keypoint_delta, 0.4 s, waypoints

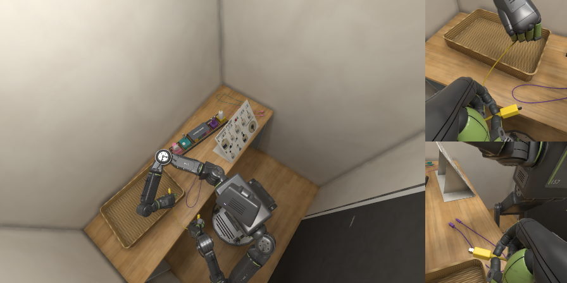R -348 1211 243, -8 89 44, 99 4 11, 0, tips 18 37 106, 19 51 107, 7 45 63, -10 42 56, -22 42 51. L -164 1208 88, 22 82 53, 96 -27 1, 0, tips 17 -38 105, 19 -52 107, 7 -45 63, -10 -42 56, -22 -42 51. Base. Camera 1449, -6 89 45, 100 7 0

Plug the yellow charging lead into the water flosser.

R501500507495500498504500499t502514492i503487491m500500501r500500501l500500500 L501498508501502496501502496t502486492i503513491m500500500r501501501l500500500 B460458401
